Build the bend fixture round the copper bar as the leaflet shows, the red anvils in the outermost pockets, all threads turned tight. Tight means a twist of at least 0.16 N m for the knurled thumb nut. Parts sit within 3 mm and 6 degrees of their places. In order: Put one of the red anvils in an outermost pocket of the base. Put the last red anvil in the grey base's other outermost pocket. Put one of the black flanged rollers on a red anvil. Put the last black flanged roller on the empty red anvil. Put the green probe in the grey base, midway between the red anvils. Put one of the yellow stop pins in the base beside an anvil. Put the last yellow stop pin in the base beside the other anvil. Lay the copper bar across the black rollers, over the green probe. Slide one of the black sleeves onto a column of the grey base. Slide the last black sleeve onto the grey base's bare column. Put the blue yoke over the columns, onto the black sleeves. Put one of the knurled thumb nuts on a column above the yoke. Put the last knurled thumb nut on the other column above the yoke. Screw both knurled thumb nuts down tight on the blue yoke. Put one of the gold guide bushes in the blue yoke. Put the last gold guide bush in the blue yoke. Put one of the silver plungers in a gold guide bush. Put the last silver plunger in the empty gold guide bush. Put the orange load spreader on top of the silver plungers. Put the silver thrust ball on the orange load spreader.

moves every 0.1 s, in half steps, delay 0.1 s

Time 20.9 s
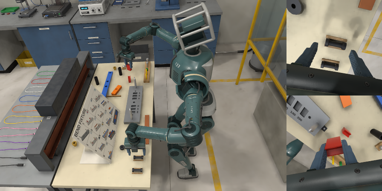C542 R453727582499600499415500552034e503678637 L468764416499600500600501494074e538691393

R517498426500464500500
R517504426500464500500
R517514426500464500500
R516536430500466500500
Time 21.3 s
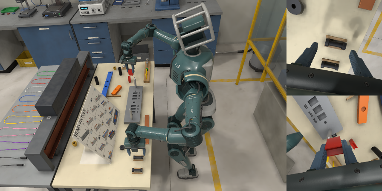C542 R457728566499600500404499527034e496678629 L468763416499600500600501494074e538691393

R514560439498468499500
R511576459498478499500
R505582481500490500500e487532487
R502576494e494528495
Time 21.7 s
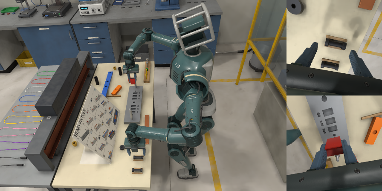C542 R460742554500600499400500507034e491685623 L468764416499600500600501494074e538691393

R501566498
R500554500
R500538500
R500518500
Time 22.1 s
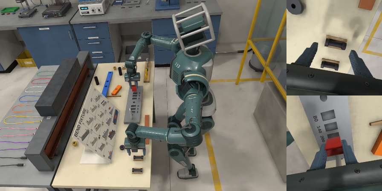C542 R460756554500600500400500507034e490691622 L468764416499600500600501494074e538691393

R500504500
hold
hold
R503504500
R505510497499500502500
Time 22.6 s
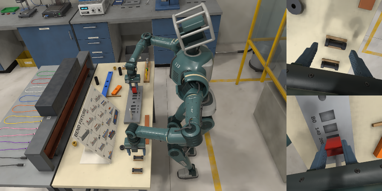C542 R460758554500600499400500507034e490691622 L468764416499600500600501494074e538691393

R504512498
R501512498
R500512500
R500512500
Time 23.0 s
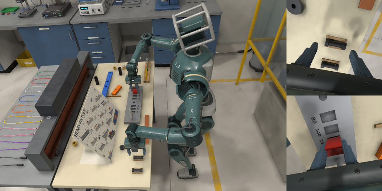C542 R460761553499600499400499507034e490693622 L468763416499600500600501494074e538691393

R500512500
R500510500
R500504500
hold
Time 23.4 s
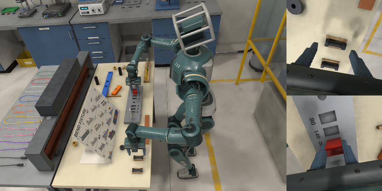C542 R460763553499600499400499507034e490694622 L468763416499600500600501494074e538691393

hold
R500502500500498500514
hold
hold
hold
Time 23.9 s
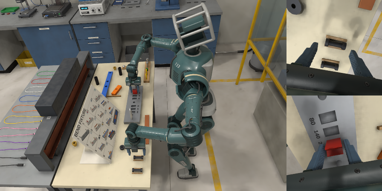C542 R460764553499600499400499506048e490694622 L468764416499600500600501494074e538691393

R500492500
R500476500
R500458500
R500444500
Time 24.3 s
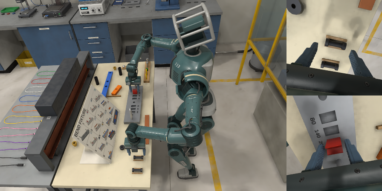C542 R460760553499600499400499506048e490692622 L468764416499600500600501494074e538691393

R499430504500506500500
R494414513500514500500
R491416524500522500506
R490438534500530500500
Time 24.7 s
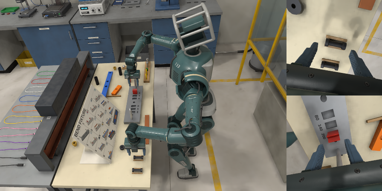C542 R459743555499600499401499513048e492684625 L468764416499600500600501494074e538691393

R488460539500534500500e519476524
R487476541500536500500e519482524
R488486542500538500500
R488494542501538498500
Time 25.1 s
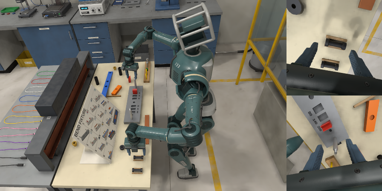C542 R457735564499600499408499538054e497680630 L468763416499600500600501494074e538691393

R485498543500536500500
R487498541500536500500
R488500542500536500500
R488500542500538500500
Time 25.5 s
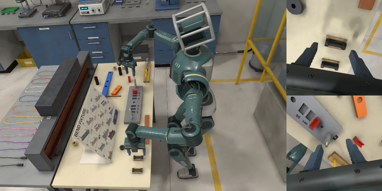C542 R454734573499600499422500563054e500681635 L468764416499600500600501494074e538691393

R488500542502538501500
R488500542502536501500
R487502541500536500500
R487504541500536500500
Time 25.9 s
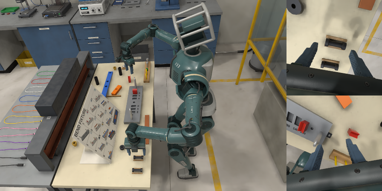C542 R451735583498600499443500582054e504681639 L468764416499600500600501494074e538691393

R488506542500536500500
R488510542500536500500
R487520541500536500500
R488532539500536500500
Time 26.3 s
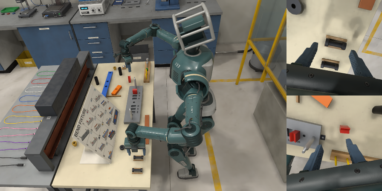C542 R449736592499600499468500595054e507683642 L468763416499600500600501494074e538691393

R491550536500532500500e506514508
R491572529500526500500e505520507 Le500502500
R495574519502516501500
R499560507
